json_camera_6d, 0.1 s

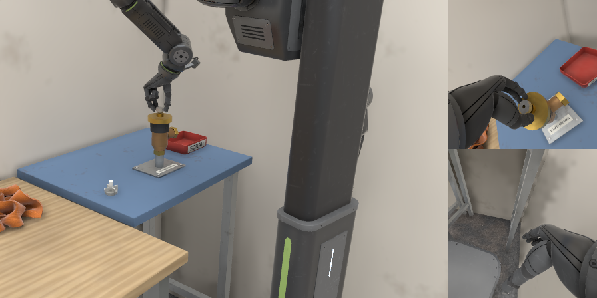R 244 263 1576, -26 96 3, -58 -18 80, 81, tips 13 -10 103, 18 89 104, 3 90 105, -11 90 102, -24 88 86. L -191 -124 1452, 2 96 28, 83 14 -54, 28, tips 13 -19 104, 20 -59 105, 5 -59 105, -8 -34 50, -18 -34 46. Base. Camera 1402, 6 -94 -34
{"right": {"position": [0.244, 0.263, 1.576], "rotation": [-0.772, -0.196, -0.605, -0.578, -0.179, 0.796], "gripper": 0.081, "thumb": [0.013, -0.010, 0.103], "index": [0.018, 0.089, 0.104], "middle": [0.003, 0.090, 0.105], "ring": [-0.011, 0.090, 0.102], "little": [-0.024, 0.088, 0.086]}, "left": {"position": [-0.191, -0.124, 1.452], "rotation": [0.560, -0.245, 0.792, 0.828, 0.139, -0.543], "gripper": 0.028, "thumb": [0.013, -0.019, 0.104], "index": [0.020, -0.059, 0.105], "middle": [0.005, -0.059, 0.105], "ring": [-0.008, -0.034, 0.050], "little": [-0.018, -0.034, 0.046]}, "base": [0.000, 0.000, 0.000]}

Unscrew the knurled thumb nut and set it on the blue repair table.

{"right": {"position": [0.244, 0.263, 1.576], "rotation": [-0.771, -0.197, -0.605, -0.578, -0.181, 0.796], "gripper": 0.081, "thumb": [0.013, -0.010, 0.103], "index": [0.018, 0.089, 0.104], "middle": [0.003, 0.090, 0.105], "ring": [-0.011, 0.090, 0.102], "little": [-0.024, 0.088, 0.086]}, "left": {"position": [-0.192, -0.125, 1.451], "rotation": [0.957, -0.038, 0.286, 0.286, 0.252, -0.924], "gripper": 0.028, "thumb": [0.013, -0.018, 0.104], "index": [0.020, -0.060, 0.105], "middle": [0.005, -0.060, 0.105], "ring": [-0.008, -0.034, 0.051], "little": [-0.018, -0.033, 0.048]}, "base": [0.000, 0.000, 0.000]}
